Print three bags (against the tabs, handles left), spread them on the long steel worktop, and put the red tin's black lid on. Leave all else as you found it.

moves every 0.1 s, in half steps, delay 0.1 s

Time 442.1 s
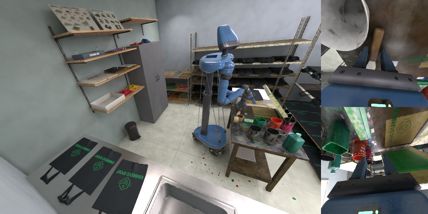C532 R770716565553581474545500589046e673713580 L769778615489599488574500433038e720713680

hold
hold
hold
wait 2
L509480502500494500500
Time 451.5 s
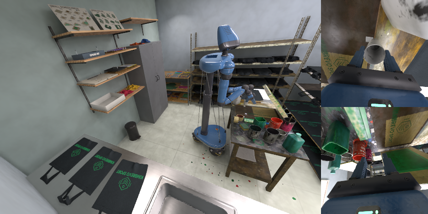C532 R770716565553581474545500589046e673713580 L806760646499600500546501589055e732713673

hold
hold
hold
hold
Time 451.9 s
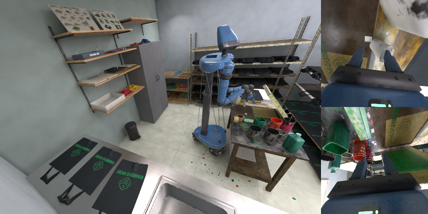C532 R770716565553581474545500589046e673713580 L806760646499600500546500589058e732713673

hold
hold
hold
hold
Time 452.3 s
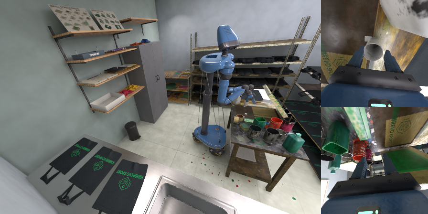C532 R770716565553581474545500589046e673713580 L806760646499600500546500589058e732713673

hold
hold
hold
hold
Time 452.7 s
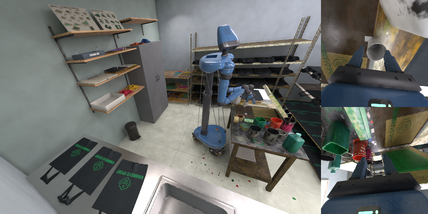C532 R770716565553581474545500589046e673713580 L806760646499600500546500589058e732713673

hold
hold
hold
L500500500500500500530
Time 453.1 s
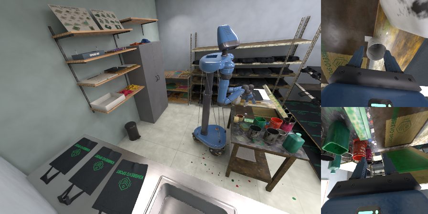C532 R770716565553581474545500589046e673713580 L806760646499600500546500589058e732713673

hold
hold
hold
hold
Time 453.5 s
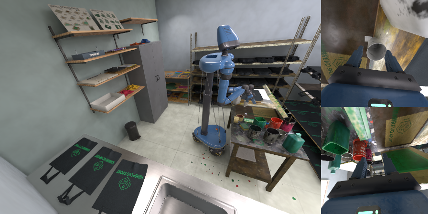C532 R770716565553581474545500589046e673713580 L806760646499600500546500589071e732713673

hold
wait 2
L500500500500496500500
L502500502500488500500
L505502503500480500500
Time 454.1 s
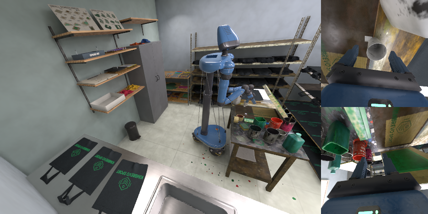C532 R770716565553581474545500589046e673713580 L806760646499600500545500590088e732713673

L505504503500472500500
L504508501500470500500
L504514501500472498500
L505522503500476498500
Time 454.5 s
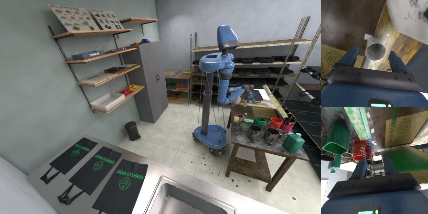C532 R770716565553581474545500589046e673713580 L807761647499600500527500596088e732713673

L502528502500482500500
L502524500500488500500
L500512500
hold
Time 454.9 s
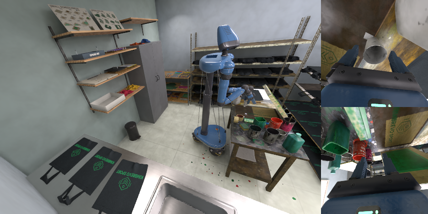C532 R770716565553581474545500589046e673713580 L808767647500600500512500599088e732713673

L498500500500500500468
hold
hold
hold
hold
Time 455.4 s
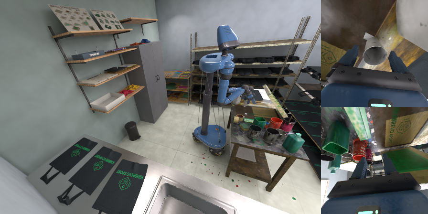C532 R770716565553581474545500589046e673713580 L807767647500600500512500599088e732713673

hold
hold
hold
hold
hold
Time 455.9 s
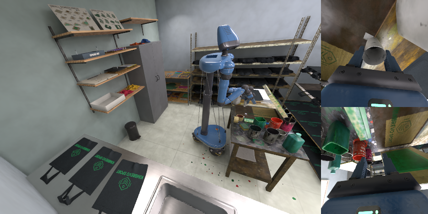C532 R770716565553581474545500589046e673713580 L807767647500600500512500599058e732713673

L511480504
L524464507
L545474517
L563494529
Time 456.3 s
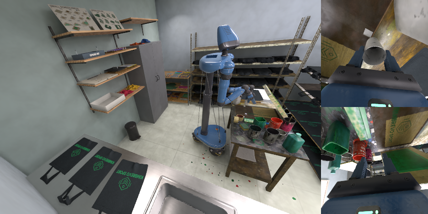C532 R770716565553581474545500589046e673713580 L811762648500600500512500599057e734713672

L569502538
L565502546
L557500555
L547502559
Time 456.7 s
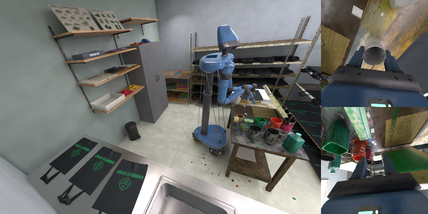C532 R770716565553581474545500589046e673713580 L826763657499600500512500599057e746711671

L540506555
L532512544
L518518525
L506520509500500500536
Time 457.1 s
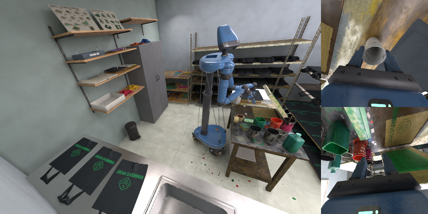C532 R770716565553581474545500589046e673713580 L834765668500600500512500599057e754708674

L500512502
hold
hold
hold
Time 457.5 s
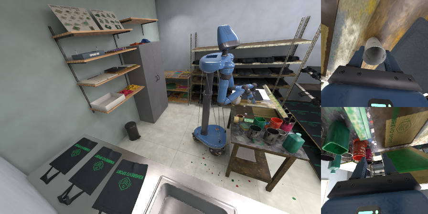C532 R770716565553581474545500589046e673713580 L834767669500600500512501599063e755708674

hold
hold
hold
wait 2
L500470500
